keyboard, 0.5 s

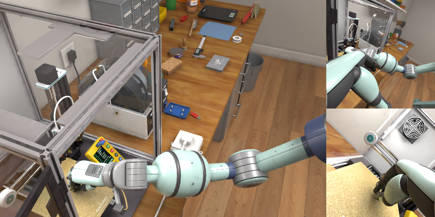R -237 728 491, -41 88 24, -88 -45 17, 0, tips 15 42 123, 24 51 125, 6 49 125, -10 42 61. L 24 509 186, 67 65 36, 46 2 -89, 96, tips 15 12 123, 21 -106 124, 4 -106 125, -13 -107 122. Camera 812, 0 66 75, 100 0 0

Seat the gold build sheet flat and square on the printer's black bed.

R> f13 thumb 2 16 -8 index -3 -8 -4 middle -1 -7 -5
